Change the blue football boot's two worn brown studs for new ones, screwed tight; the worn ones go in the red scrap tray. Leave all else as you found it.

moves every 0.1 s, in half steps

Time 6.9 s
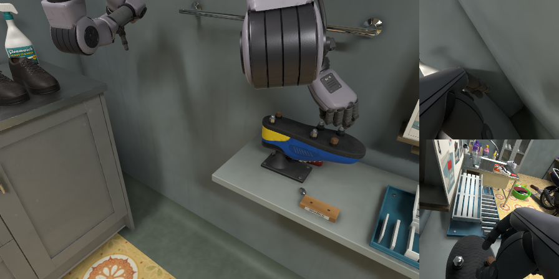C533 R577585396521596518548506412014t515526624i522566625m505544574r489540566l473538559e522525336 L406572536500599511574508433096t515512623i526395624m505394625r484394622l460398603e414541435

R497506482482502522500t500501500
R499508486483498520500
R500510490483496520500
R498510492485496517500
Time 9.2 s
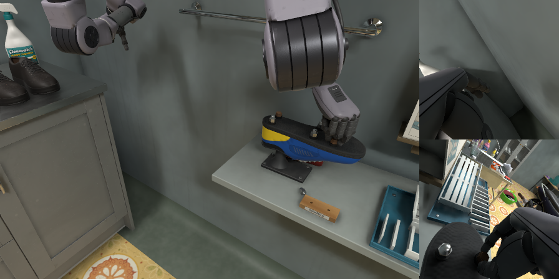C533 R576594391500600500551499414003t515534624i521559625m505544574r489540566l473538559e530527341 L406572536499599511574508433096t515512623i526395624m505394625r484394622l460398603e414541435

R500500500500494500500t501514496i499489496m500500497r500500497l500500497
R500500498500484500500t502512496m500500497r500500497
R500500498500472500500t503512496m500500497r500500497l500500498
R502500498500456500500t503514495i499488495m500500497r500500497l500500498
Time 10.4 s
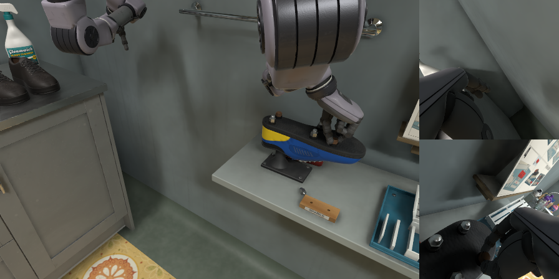C533 R577594391501600499598499481000t511536624i521558625m505545563r488542556l472540551e525514325 L406572536499599511574508433096t515512623i526395624m505394625r484394622l460398603e414541435

hold
Rt506520493i499481492
Rt502507498i500493498
R500498498t500499500i500501500
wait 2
Rt500499500i500500499
R499500496t500497500i500502500
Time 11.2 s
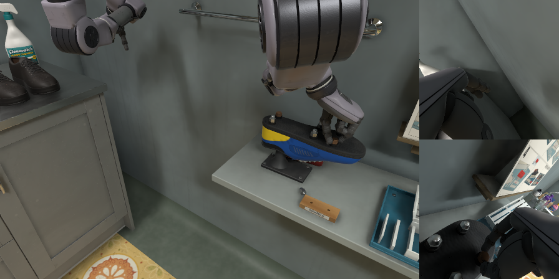C533 R576594391501600499598499481004t511533624i522561625m505545563r488543556l472540551e525514325 L406572536499599511574508433096t515512623i526395624m505394625r484394622l460398603e414541434

R500500488t500496500i500503500
R496500480t500498500
R489500484t500499500m500500501r500499501l500499501
R483500497t502498500m500499505r500499505l500499504
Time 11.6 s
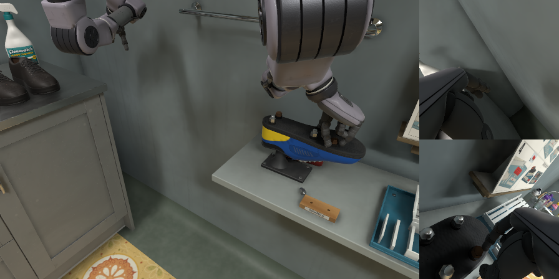C533 R575594388500600499598499481008t511531624i522564625m505545563r488542556l472539552e525512323 L406572536500599511574507433096t515512623i526395624m505394625r484394622l460398603e414541435

R484500523t503498500m500499506r500499505l501498505
R492500544m500500506r500499505l500498505
R518500541m500500505r500499505l500499504
R538500517i499492499l500500502
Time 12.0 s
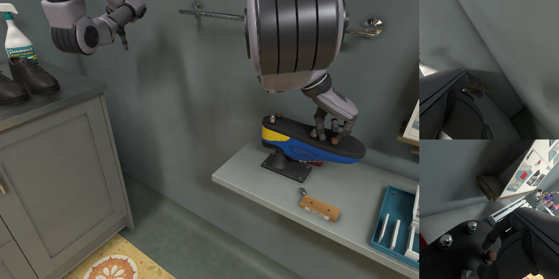C533 R576594394500600500598499480010t514529624i522565625m505544571r489540564l473537558e522517327 L406572537499599511574508433096t515512623i526395624m505394625r484394622l460398603e414541434

R540498474m500499502l500500501
R517500452i500499500m500500502r500500501l500500501
R482502461t499504500i500501500
R460500483t497509499m500500501
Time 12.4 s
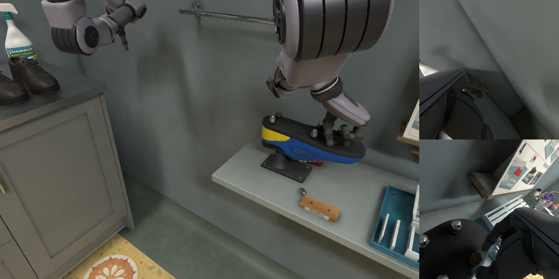C533 R577594387500600499598499480011t515527625i522563625m505544573r489540565l473538559e529511323 L407572536500599510574507433096t515512623i526395624m505394625r484394622l460398603e414541435

R462500526r500500501
R483502548t500501500m500500501
R518500539t501499500
R539502513i499492499
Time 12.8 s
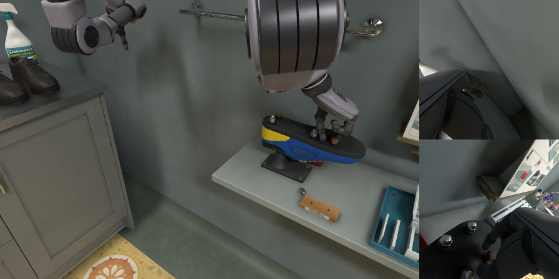C533 R576594394501600500598499480010t515529624i522565626m505544574r489540566l473538559e522517327 L406572537499599511574508433096t515512623i526395624m505394625r484394622l460398603e414541434

R538500474
R518498454i500499500
R483500463i500501500l500500501
R460500483t496509499
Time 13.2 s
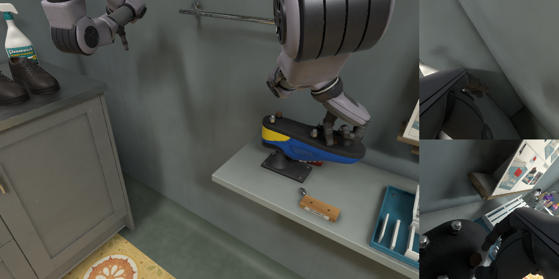C533 R577594387500600499598499480012t515527625i522564626m505544574r489540566l473538559e529511323 L407572536500599510574507433096t515512623i526395624m505394625r484394622l460398603e414541435

R462500524
R481502549t500501500
R518500539
R540502515i499492499
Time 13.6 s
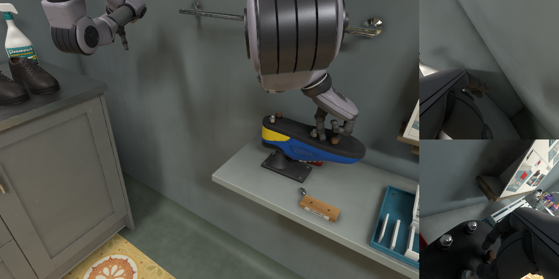C533 R576594394501600500598499480010t515529625i522565626m505544574r489540566l473538560e522517327 L406572537499599511574508433096t515512623i526395624m505394625r484394622l460398603e414541434

R540500474
R518498454i500499500
R480500461i500501500
R460500481t496509498
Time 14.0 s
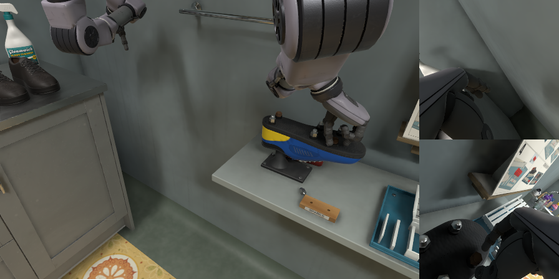C533 R577594387500600499598499480012t515527625i522564626m505544574r489540566l473538560e529511323 L407572536500599510574507433096t515512623i526395624m505394625r484394622l460398603e414541435

R462500524
R483502548t500501500
R518500539
R539502513i499492498
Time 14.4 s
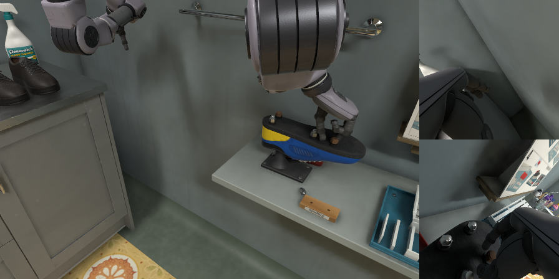C533 R576594394501600500598499480010t515529624i522565626m505544574r489540566l473538560e522517327 L406572537499599511574508433096t515512623i526395624m505394625r484394622l460398603e414541434

R538500474
R520498453i500499500
R482500461i500501500
R460500483t496509498
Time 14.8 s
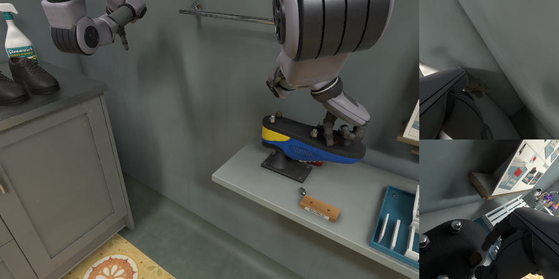C533 R577594387500600499598499480011t515527625i522564625m505544574r489540566l473538560e529511323 L407572536500599510574507433096t515512623i526395624m505394625r484394622l460398603e414541435

R462500524
R481502549t500501500
R518500539t501499500
R540502515i499491499
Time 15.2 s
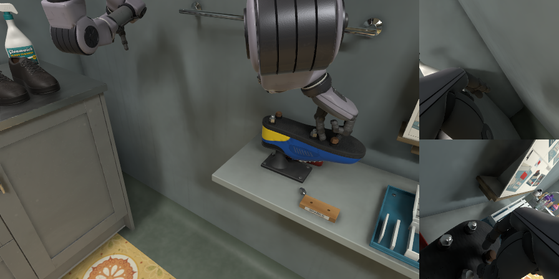C533 R576594394501600500598499480010t515529624i522565625m505544574r489540566l473538560e522517327 L406572537499599511574508433096t515512623i526395624m505394625r484394622l460398603e414541434

R540500474i500497500
R518498454
R481500463i500501500
R460500483t496509499
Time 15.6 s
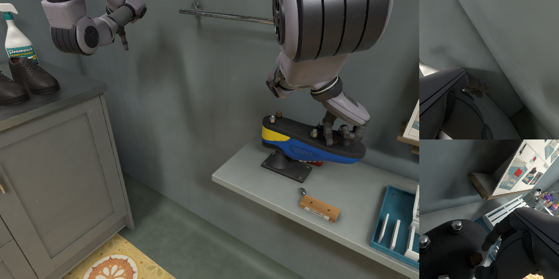C533 R577594387500600499598499480012t516527624i522564626m505544574r489540566l473538560e529511323 L407572536500599510574507433096t515512623i526395624m505394625r484394622l460398603e414541435

R462500524
R482502546t500501500
R518500539
R539502513i499492499
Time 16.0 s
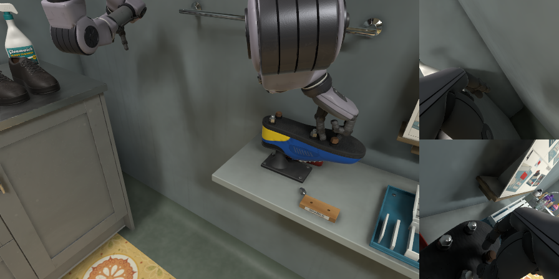C533 R576594394501600500598499480010t515529624i522565626m505544574r489540566l473538560e522517327 L406572536499599511574508433096t515512623i526395624m505394625r484394622l460398603e414541434

R538500474
R518498454i500499500
R482500461i500501500
R460500481t496508499i500501500
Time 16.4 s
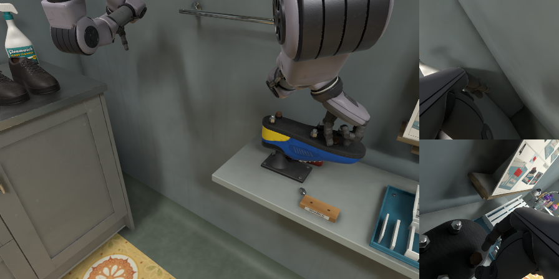C533 R577594387500600499598499480012t515527625i522564626m505544574r489540566l473538560e529511323 L407572536500599510574507433096t515512623i526395624m505394625r484394622l460398603e414541435

R462500524
R479502549t500501500
R493500540
R494502520i499491498
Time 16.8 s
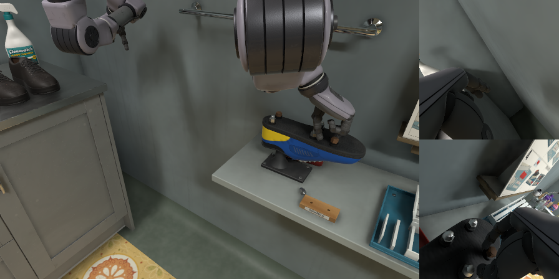C533 R573594394501600499598499480010t515529625i522566626m505544574r489540566l473538560e519517327 L406572537499599511574508433096t515512623i526395624m505394625r484394622l460398603e414541434

Ri499494499
Ri500499500
R504500499
R524500499
